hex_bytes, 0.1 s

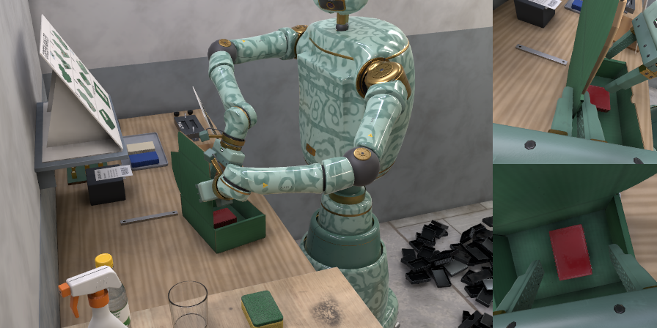R -98 794 1416, -34 92 -18, -46 0 89, 82. L -111 737 1278, -39 54 75, 89 1 45, 8. Base. Camera 917, -1 46 89, 100 2 0

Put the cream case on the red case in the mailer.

82891D7737FD77C806410800800800800800800ED8800800800
